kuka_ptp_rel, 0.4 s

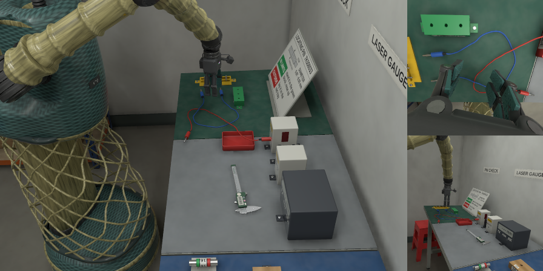R joints 125 -19 56 97 127 48 84, 507 345 107, 1 0 -100, 12 -99 0, 60. Torso joints 620. Camera 1096 -981 994, -35 71 -62, 91 40 -5

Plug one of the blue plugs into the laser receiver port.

PTP_REL {A1 -5.67, A2 -0.48, A3 5.79, A4 -0.25, A5 -9.26, A6 5.45, A7 40.36}
GRIP(65.3)
SET_torso({t1 1.1})
